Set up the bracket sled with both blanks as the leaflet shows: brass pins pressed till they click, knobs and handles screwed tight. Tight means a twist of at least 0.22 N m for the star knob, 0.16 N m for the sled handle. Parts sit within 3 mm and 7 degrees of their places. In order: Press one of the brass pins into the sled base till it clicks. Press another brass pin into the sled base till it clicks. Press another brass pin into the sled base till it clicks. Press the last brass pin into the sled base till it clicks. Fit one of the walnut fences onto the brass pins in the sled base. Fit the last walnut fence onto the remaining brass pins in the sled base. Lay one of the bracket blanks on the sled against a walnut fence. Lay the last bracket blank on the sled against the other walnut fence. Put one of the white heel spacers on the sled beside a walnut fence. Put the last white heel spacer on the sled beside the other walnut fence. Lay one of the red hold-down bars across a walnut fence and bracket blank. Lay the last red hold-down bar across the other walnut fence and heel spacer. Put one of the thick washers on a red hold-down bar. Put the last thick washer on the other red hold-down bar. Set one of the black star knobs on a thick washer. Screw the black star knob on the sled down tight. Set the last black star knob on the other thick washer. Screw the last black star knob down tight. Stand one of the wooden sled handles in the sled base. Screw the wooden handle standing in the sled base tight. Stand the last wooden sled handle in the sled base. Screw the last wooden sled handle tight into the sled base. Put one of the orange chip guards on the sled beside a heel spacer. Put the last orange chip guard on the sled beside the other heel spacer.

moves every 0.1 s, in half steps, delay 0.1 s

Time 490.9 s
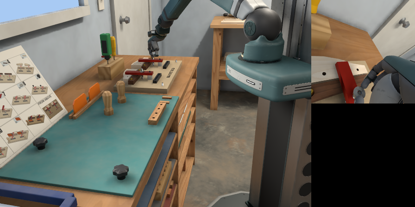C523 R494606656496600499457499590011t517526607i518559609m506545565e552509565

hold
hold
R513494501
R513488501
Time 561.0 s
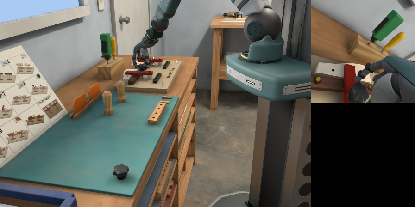C523 R482602597500600500430500571018t497523625i533569626m507544570e549482538

Rt511518498i491483496
Rt514512499
Rt514511499i492487496
Rt514511498i491487495
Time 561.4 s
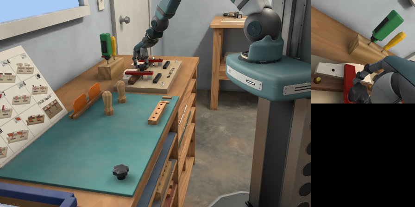C523 R482602597500600500430500571010t499529624i532564626m507544570e549482538

Rt515512498i491487495
Rt515513497i491487495
Rt515515496i491486495
Rt515516495i492485495
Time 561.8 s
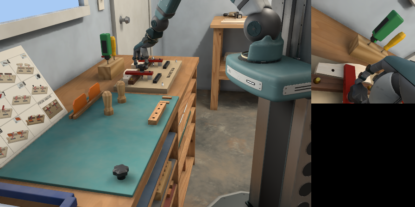C523 R481602597500600500430500571016t506525625i526568626m507544570e548482538

Rt513517495i493483495
Rt511518495
Rt504500499i495500499
R509500504t502497499i497503499
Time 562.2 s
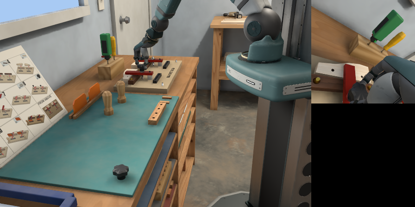C523 R482602598500600500430500571019t515523625i516570626m507544570e548482538

Rt501495500i498504500
Rt498496500i502503500
Rt490499500i509500500
Rt483504500i516496500
